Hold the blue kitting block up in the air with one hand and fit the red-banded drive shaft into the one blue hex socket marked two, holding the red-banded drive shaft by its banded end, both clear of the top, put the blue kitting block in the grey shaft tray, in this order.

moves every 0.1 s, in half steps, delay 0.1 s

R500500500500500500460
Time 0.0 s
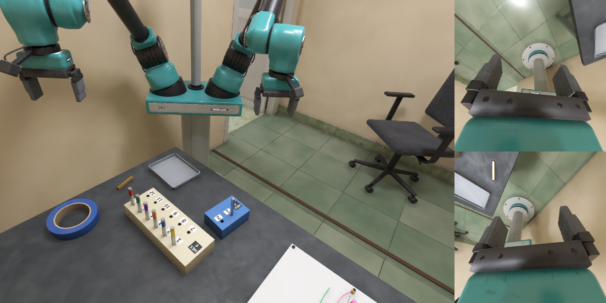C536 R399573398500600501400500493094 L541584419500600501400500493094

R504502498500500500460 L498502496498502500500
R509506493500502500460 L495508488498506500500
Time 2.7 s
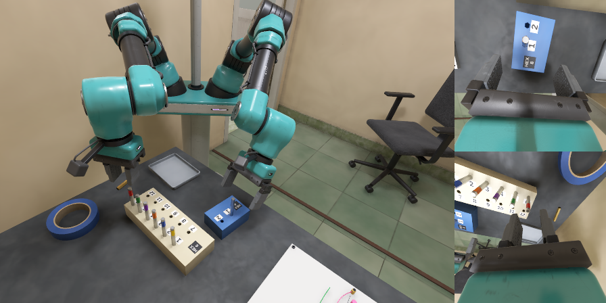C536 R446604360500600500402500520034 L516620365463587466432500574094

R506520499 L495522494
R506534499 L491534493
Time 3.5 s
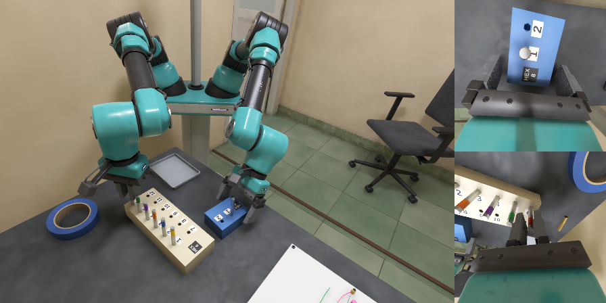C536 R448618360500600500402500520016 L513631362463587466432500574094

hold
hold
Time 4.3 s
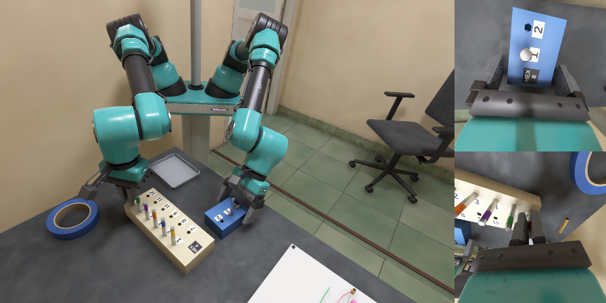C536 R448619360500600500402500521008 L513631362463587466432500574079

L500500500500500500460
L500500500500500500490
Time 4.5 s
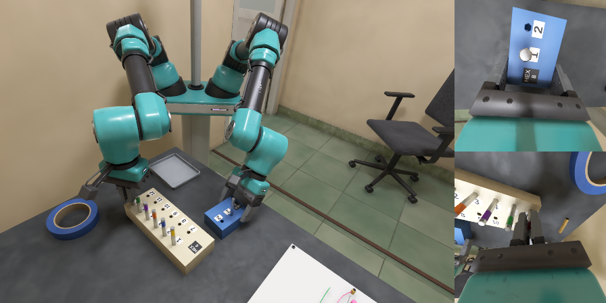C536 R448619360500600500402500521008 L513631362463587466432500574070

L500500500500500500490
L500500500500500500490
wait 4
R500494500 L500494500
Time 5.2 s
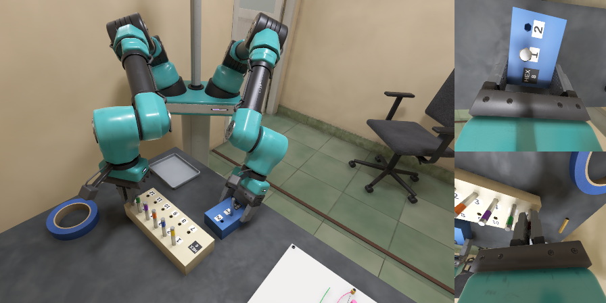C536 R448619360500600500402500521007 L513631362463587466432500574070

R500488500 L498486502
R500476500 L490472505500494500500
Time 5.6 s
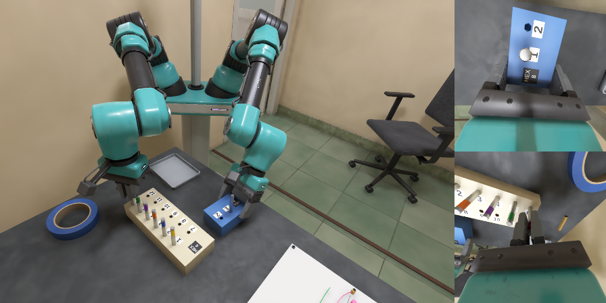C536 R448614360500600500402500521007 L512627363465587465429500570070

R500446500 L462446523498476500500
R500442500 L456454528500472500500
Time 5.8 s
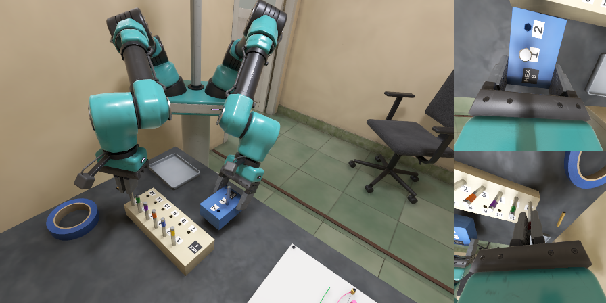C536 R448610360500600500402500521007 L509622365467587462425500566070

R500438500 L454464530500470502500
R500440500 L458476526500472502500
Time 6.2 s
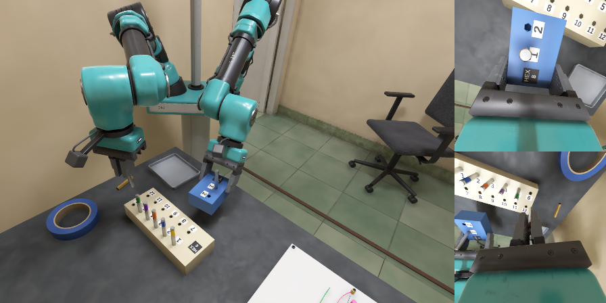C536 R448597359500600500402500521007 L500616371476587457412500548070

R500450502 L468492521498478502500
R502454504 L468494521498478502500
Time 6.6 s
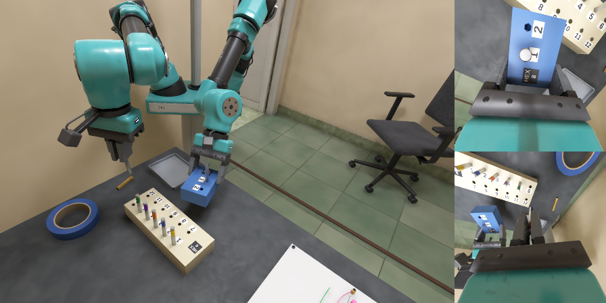C536 R448585360500600500402500521007 L492614376485587453405500532070

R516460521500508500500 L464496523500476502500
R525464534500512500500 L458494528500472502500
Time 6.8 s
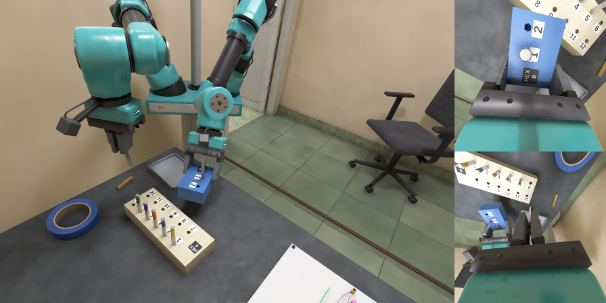C536 R450581362500600500403500524007 L488615379489587452403500523070

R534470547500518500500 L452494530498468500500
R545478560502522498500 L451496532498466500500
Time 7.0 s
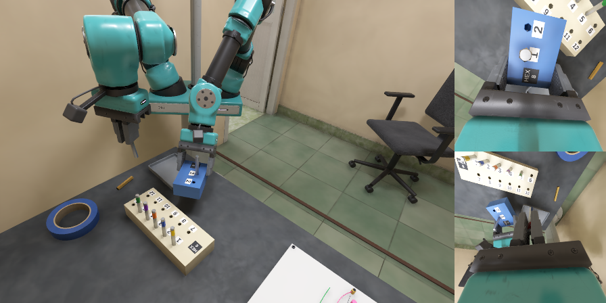C536 R452578366500600500404500528007 L484614381493587451401500515070

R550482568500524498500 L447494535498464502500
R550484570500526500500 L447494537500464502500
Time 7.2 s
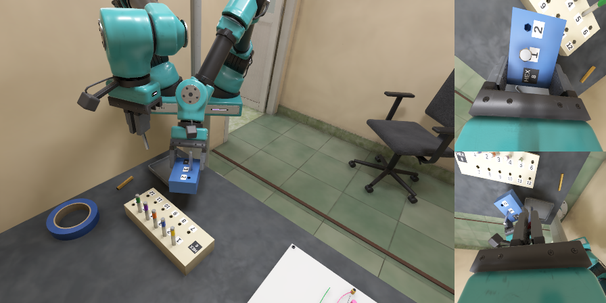C536 R459576374500600500408500539007 L477614386501586450400500498070

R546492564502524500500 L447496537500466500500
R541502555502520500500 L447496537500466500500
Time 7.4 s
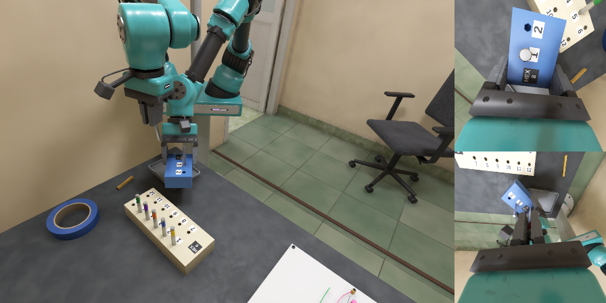C536 R464575382500600500412500547007 L472613390508587451401500485070

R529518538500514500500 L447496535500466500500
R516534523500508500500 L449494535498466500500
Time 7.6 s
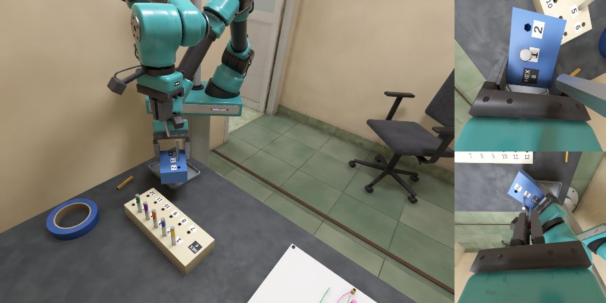C536 R467576386499600500415500552007 L466613394514587452404500472070

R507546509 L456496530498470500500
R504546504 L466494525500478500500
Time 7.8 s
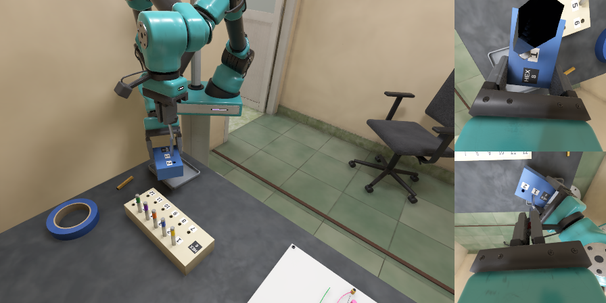C536 R468581388499600500416499554007 L461613397520587454408500460070

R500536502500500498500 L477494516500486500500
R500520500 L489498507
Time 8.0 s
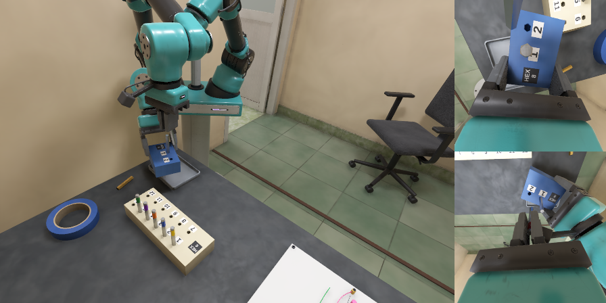C536 R468585388500600500416500554007 L459612399522587455411500455070

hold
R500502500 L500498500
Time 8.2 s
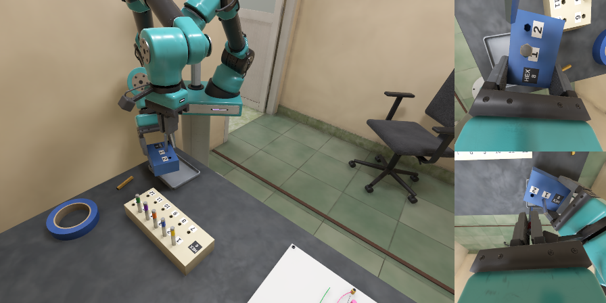C536 R469587388500600500416500554007 L458613400522587455411500455070

hold
hold
R500500500500502502500
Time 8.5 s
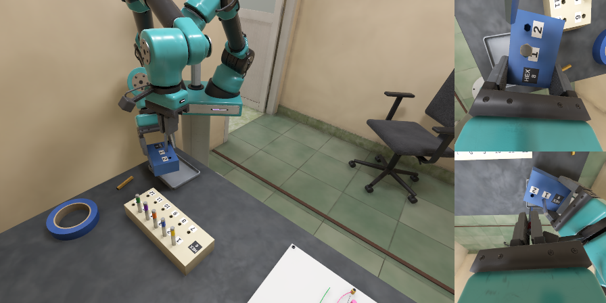C536 R468587388500600500416500554007 L458612400522587456411500455070

R498504498496508504500 L504498502500506498500
R498510496495514508500 L506498505500516498500
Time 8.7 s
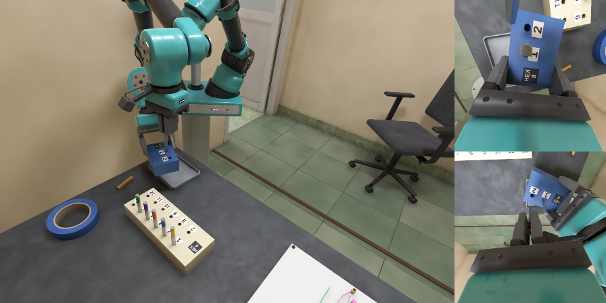C536 R468587388500600500416500554007 L458612400522587456411500455070

R495514494491520513500 L511498507498526500500
R494518495489526517500 L513498507498530500500
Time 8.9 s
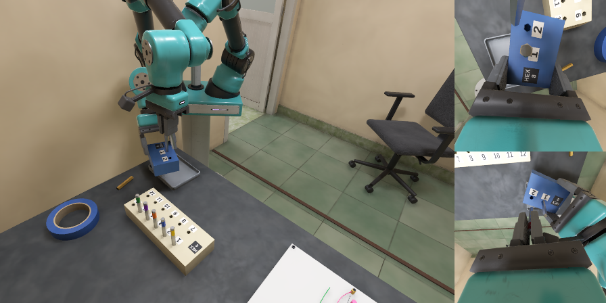C536 R468588387495600498420498560007 L459612400519587454407500462070

R494518497491522515500 L510498505500522500500
R496518498493516511500 L506498503500510500500
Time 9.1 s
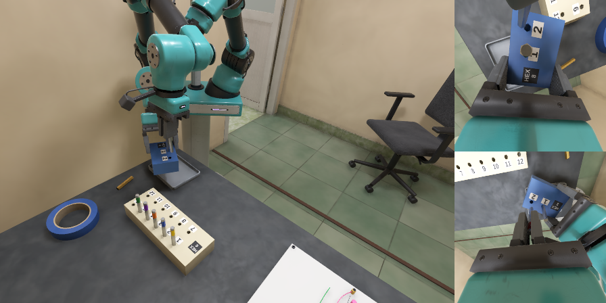C536 R467590387489599494427495568007 L460613401514587452404500472070

R498512500
hold
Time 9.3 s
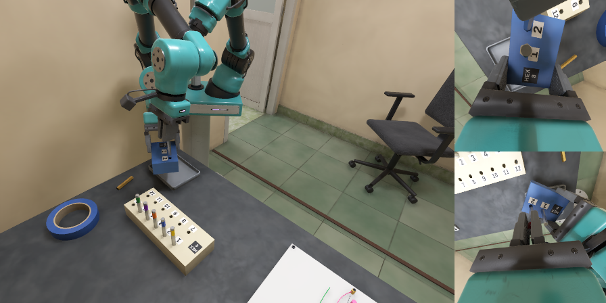C536 R467592387485599493430495571007 L461612401512587452403500475070

R500502500500500500500
hold
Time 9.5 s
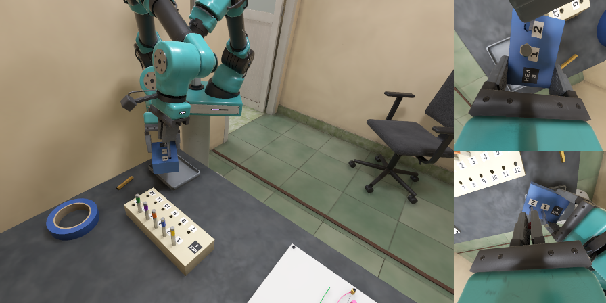C536 R467592387485599493430495571007 L461612401512587452403500475070

hold
hold
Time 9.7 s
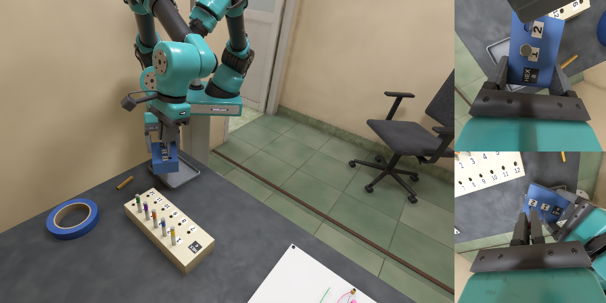C536 R467592387485599493430495571007 L461612401512587452403500475070

R502500500
R502502500
R502504500
R502506500500498500500
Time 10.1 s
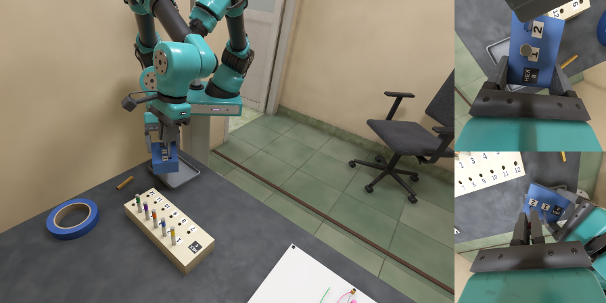C536 R467593387485599493430495571007 L461612401512587452403500475070

R502508500
R500508500
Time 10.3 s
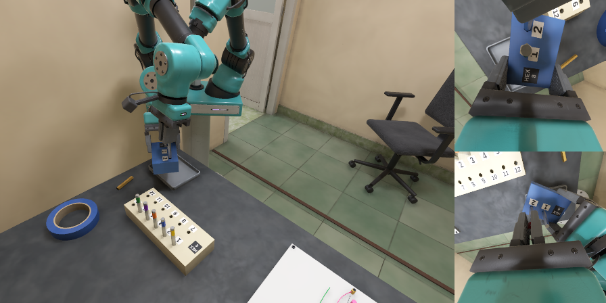C536 R467593386485599493430495571007 L461612401512587452403500475070

R500508500
L500496500498502498500
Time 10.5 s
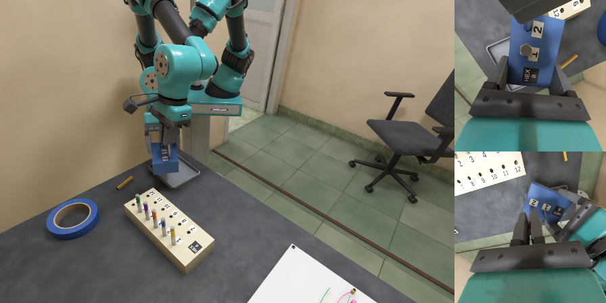C536 R467594386485599493430495571007 L461613401512587452403500475070

hold
R498504502
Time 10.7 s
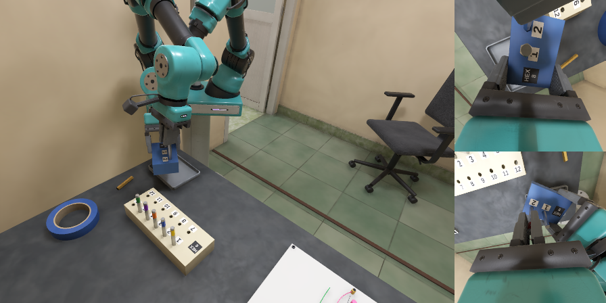C536 R467594386485599493430495571007 L461613401512587452403500475070

hold
hold
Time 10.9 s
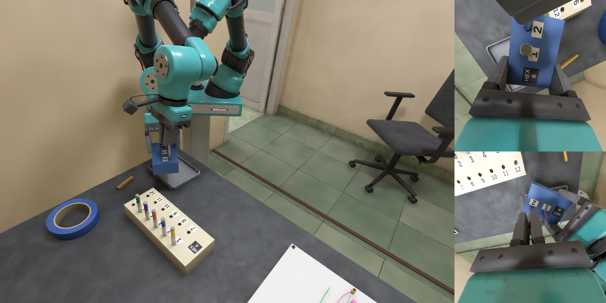C536 R467594386485599492430495571007 L461613401512587452403500475070

R498504500500498500500
R496504500500496500500
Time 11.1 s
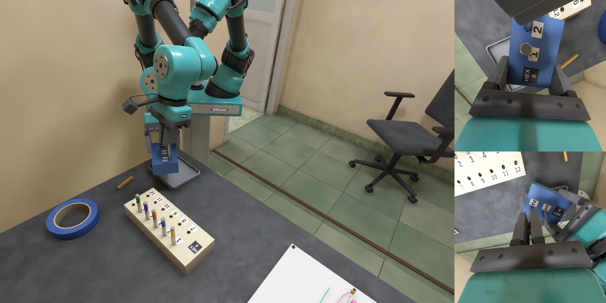C536 R467594387485599492429495571007 L461613401512587452403500475070

R496504502500502500500
R500502504500508500500
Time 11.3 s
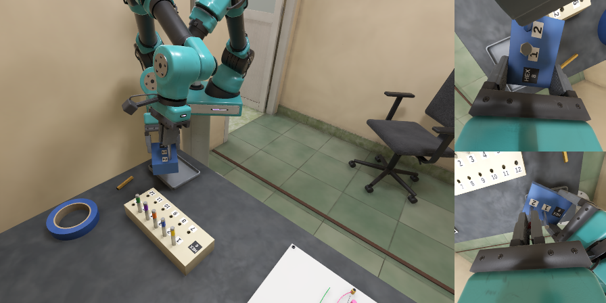C536 R467595387486599492429495570007 L461613401512587452403500476070

R500500502502504500500 L500498500
R500500500502498500500
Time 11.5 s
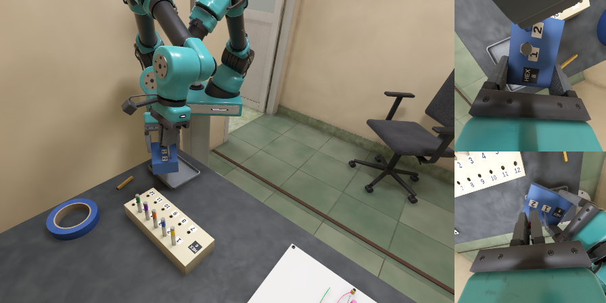C536 R467595387485599492431496572007 L461612401513587451403500475070

hold
hold
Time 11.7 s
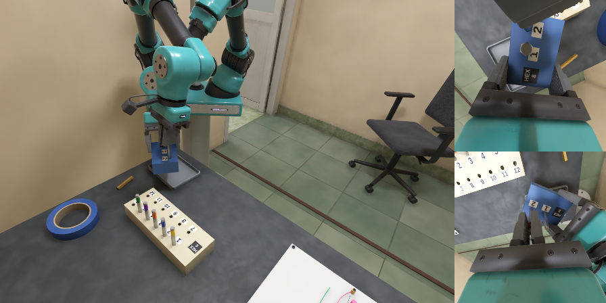C536 R467595387486599492430495571007 L461612401512587452403500475070

R500504500
R500510500
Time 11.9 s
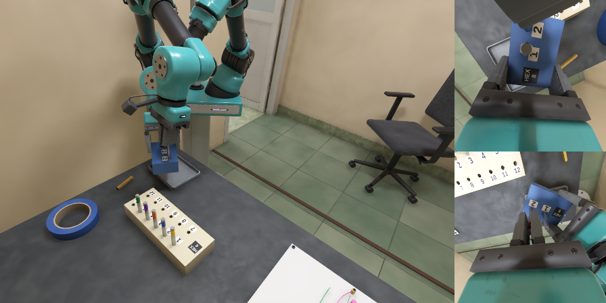C536 R467595387486599492430495571007 L461612401512587451403500475070

R500516502
R500520502500498500500
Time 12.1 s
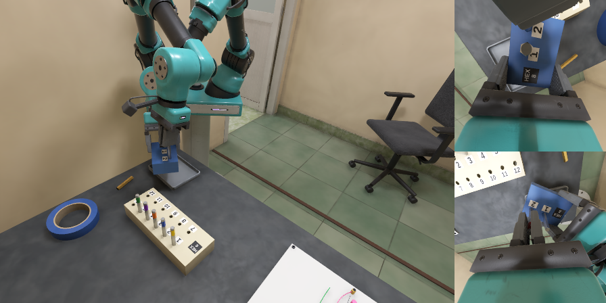C536 R467596387485599492430495571007 L461612401512587451403500475070

R500522502
R500522500
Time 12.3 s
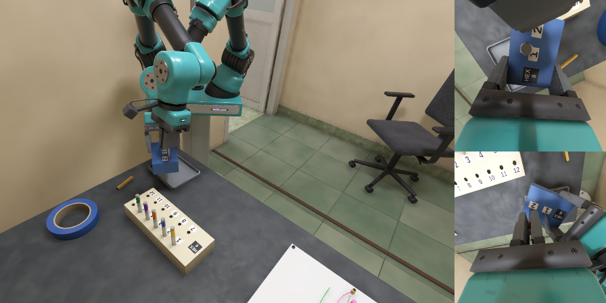C536 R467599387485599492429495571007 L461612401513587452403500475070

R500516500
R500510500
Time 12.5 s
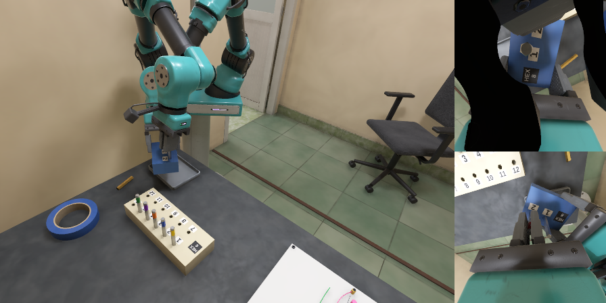C536 R467601387485599492429495571007 L461612401513587452403500475070

hold
hold
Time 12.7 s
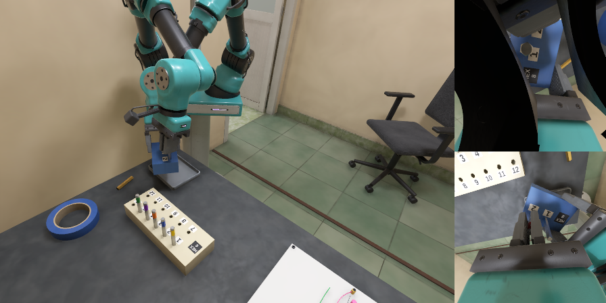C536 R467602387485599492429495571007 L461613401512587452403500475070

hold
R500502500500500500510
R500502500500500500506
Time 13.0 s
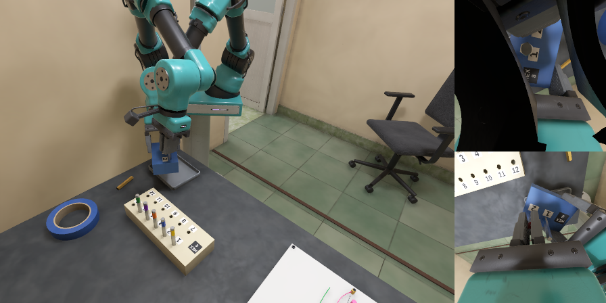C536 R467602387485599492429495571007 L461613401512587452403500475070

hold
hold
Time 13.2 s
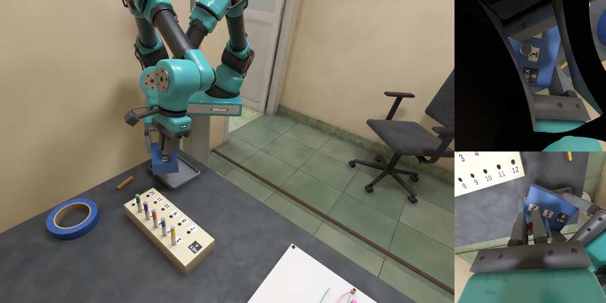C536 R467602387485599492429495571013 L461612401512587451403500476070

hold
R500498500
R500488500
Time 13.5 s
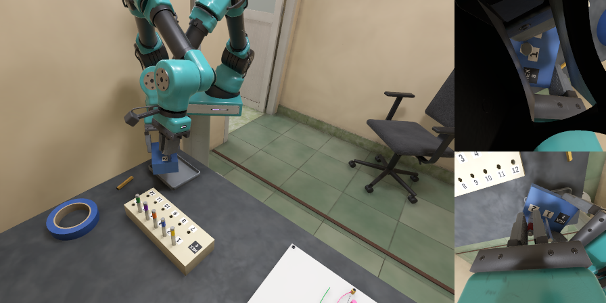C536 R467602387485599492429495571013 L461612401512587451403500476070

R500476500
R500460498
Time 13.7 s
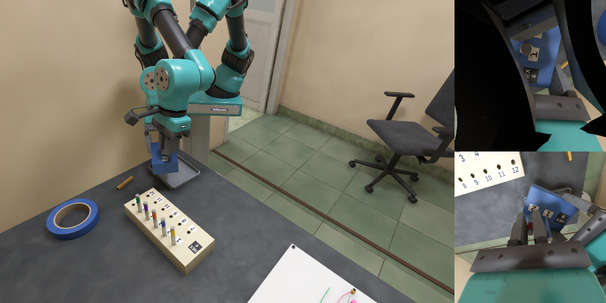C536 R467601387485599492429495571013 L461613401512587451403500476070

R498448498
R490444499
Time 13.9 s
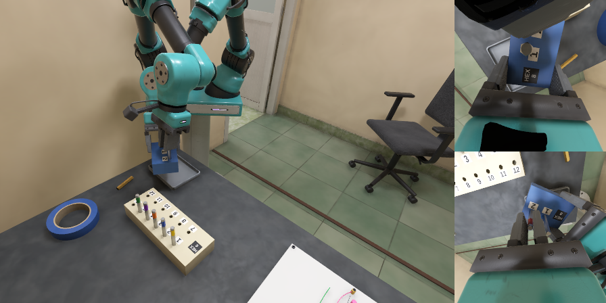C536 R467597387485599492429495571013 L461613401512587452403500476070

R478448498
R462456497
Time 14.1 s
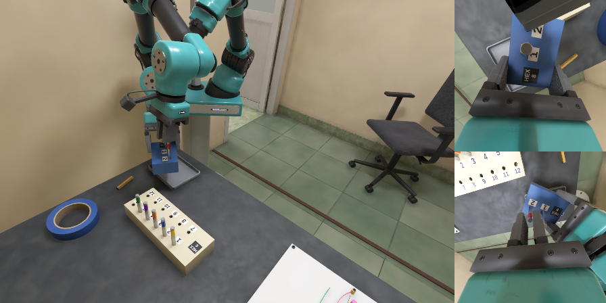C536 R465589386486599492429495571013 L461613401512587452403500476070

R444466497
R435476496
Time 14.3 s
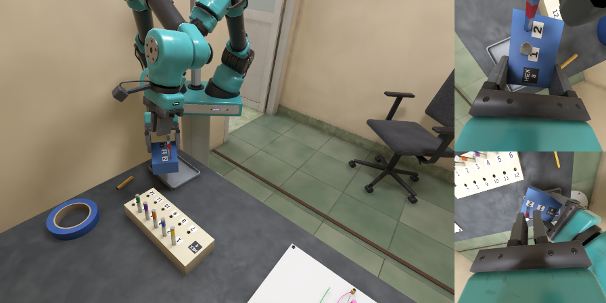C536 R460585386486599492429495571013 L461613401512587452403500476070

R438482497
R450486498
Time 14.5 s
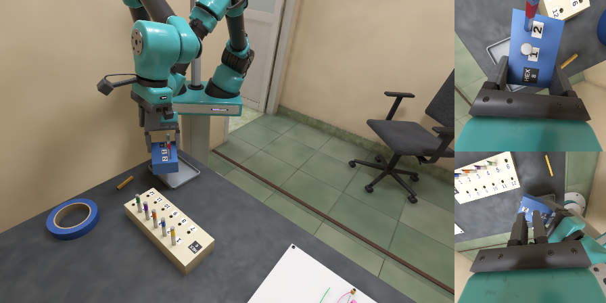C536 R455583386486599492429495571013 L461613401512587452403500476070

R466490499
R484494499
